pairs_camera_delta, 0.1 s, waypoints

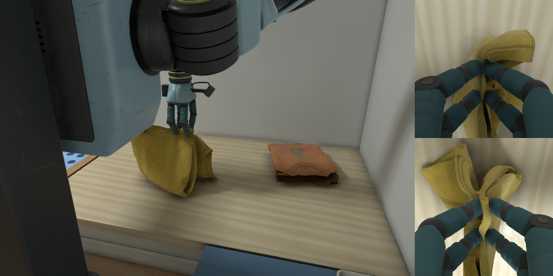R -66 -24 832, 2 92 39, -30 37 -88, 0, tips 19 -5 131, 19 11 132, -19 8 132, -19 -8 132. L -196 -37 871, 2 92 39, 30 -38 88, 0, tips 18 6 132, 19 -9 133, -19 -9 133, -19 7 133. Base. Camera 465, -2 -93 -38

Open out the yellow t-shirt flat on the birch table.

R: position x=-2 y=+0 z=-7 rotation rx=+0.5 ry=+0.2 rz=-0.5 thumb thumb_x=+0 thumb_y=+31 thumb_z=-22 index index_x=+0 index_y=-46 index_z=-37 middle middle_x=+0 middle_y=-44 middle_z=-37 ring ring_x=+0 ring_y=+44 ring_z=-38 | L: position x=-2 y=+0 z=-8 rotation rx=+0.6 ry=+0.1 rz=-0.4 grip=+1 thumb thumb_x=+0 thumb_y=-32 thumb_z=-23 index index_x=+0 index_y=+46 index_z=-39 middle middle_x=+0 middle_y=+47 middle_z=-40 ring ring_x=+0 ring_y=-45 ring_z=-40
